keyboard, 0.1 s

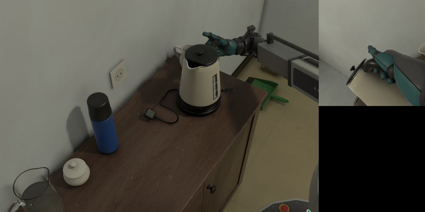R 153 941 1067, -42 -19 -89, -89 -7 44, 0, tips 64 95 79, 22 39 78, 5 31 68, -11 29 63, -28 38 69. Camera 1959, -3 75 66, 100 4 0

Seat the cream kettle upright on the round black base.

> f2 w5 e1
